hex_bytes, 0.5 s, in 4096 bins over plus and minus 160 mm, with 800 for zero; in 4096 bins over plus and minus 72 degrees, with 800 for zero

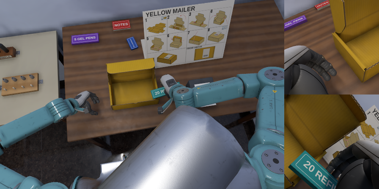R 115 823 320, 7 99 9, -31 -6 95, 35, tips 15 19 124, 21 68 125, 4 69 125. L -201 869 250, 41 89 -18, 8 -23 -97, 46, tips 15 -17 125, 21 -77 126, 4 -78 125. Base. Camera 1736, 1 94 34, 100 -1 0

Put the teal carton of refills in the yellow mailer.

D5880C7B384E8618B8CB0800800800800800800800800800800800800800800800851800800800800800800800800800800800800
